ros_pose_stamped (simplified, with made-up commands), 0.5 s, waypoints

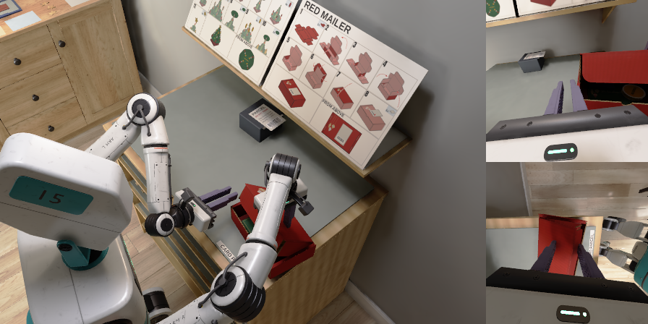R 531 -60 158, -1 0 -100, -100 -5 1, 55. L 476 124 116, 89 26 -36, 28 -96 1, 18. Base. Camera 188 -565 1190, 27 57 -78, 90 -44 -1
right_pose: {position: {x: 0.5308, y: -0.0597, z: 0.1582}, orientation: {x: 0.726, y: -0.688, z: -0.005, w: 0.004}}
right_gripper: {position: 0.0546}
left_pose: {position: {x: 0.4756, y: 0.1243, z: 0.1160}, orientation: {x: -0.817, y: -0.120, z: -0.559, w: 0.079}}
left_gripper: {position: 0.0180}
base: {forward: 0.0000, left: 0.0000, turn_left: 0.000}

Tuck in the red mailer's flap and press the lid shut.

right_pose: {position: {x: 0.5137, y: -0.0630, z: 0.1273}, orientation: {x: 0.716, y: -0.684, z: 0.097, w: -0.102}}
right_gripper: {position: 0.0538}
left_pose: {position: {x: 0.4735, y: 0.1424, z: 0.1215}, orientation: {x: -0.817, y: -0.166, z: -0.542, w: 0.106}}
base: {forward: -0.0001, left: 0.0000, turn_left: 0.000}
